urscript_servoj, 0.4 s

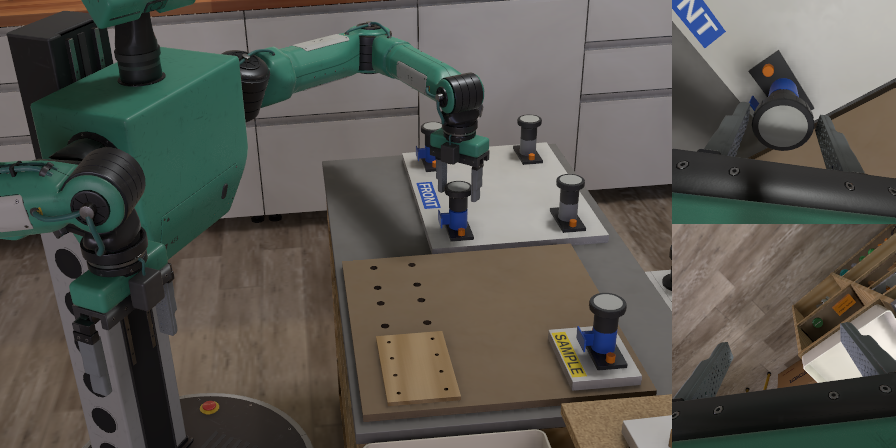R joints 7 110 8 109 114 -97 21, 424 -511 331, 0 0 -100, 0 100 0, 110. L joints 67 78 -68 118 -94 91 117, 470 417 110, 0 -1 -100, 98 -20 0, 68. Torso joints 542. Base. Camera 1037 -1128 942, -42 77 -48, 89 46 -5
servoj([0.1233, 1.9280, 0.1395, 1.9031, 1.9976, -1.6945, 0.3621]) # right
rq_move(0) # right
servoj([1.1757, 1.3576, -1.1931, 2.0597, -1.6456, 1.5928, 2.0501]) # left
rq_move(98) # left
set_torso([0.542])
set_base([0.000, 0.000, 0.0000])

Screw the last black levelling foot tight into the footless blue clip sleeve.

servoj([0.1220, 1.9329, 0.1447, 1.8985, 2.0031, -1.6979, 0.3599]) # right
servoj([1.2371, 1.3615, -1.2547, 2.0592, -1.6326, 1.5872, 2.8876]) # left
set_torso([0.539])
set_base([0.000, 0.000, 0.0004])
